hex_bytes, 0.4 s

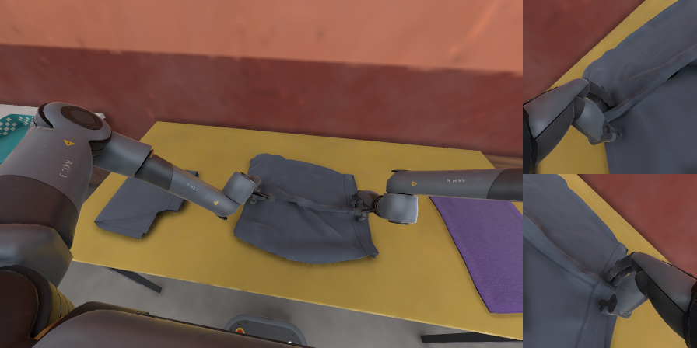R 349 620 364, 1 100 0, 14 0 99, 41, tips 17 20 123, 26 76 124, 6 78 124, -15 75 121. L -25 620 429, 1 100 0, -16 0 -99, 46, tips 17 -16 124, 26 -79 125, 6 -79 124, -15 -79 121. Base. Head 9 49. Camera 827, 0 75 66, 100 0 0

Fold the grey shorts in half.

8037FF80B800800800D9080481B80A7F57BF7F78007B67FD8137A48008008008008008008003CF7FD83B7F780D79C7EE8007A37F57FB7C9801800800800800800
